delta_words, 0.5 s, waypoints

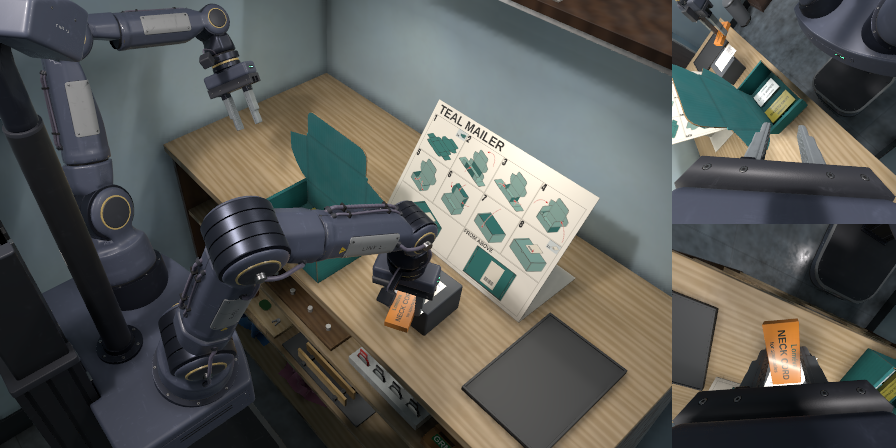R 122 915 706, 4 99 9, -92 0 38, 44. L -201 807 1135, 34 79 -51, -89 45 11, 38. Base. Camera 1043, 0 71 71, 100 1 0

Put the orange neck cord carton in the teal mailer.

R left 98 down 9 away 145 cw 22 close 2 L right 61 up 34 away 30 tipnear 23 ccw 22 tipleft 10
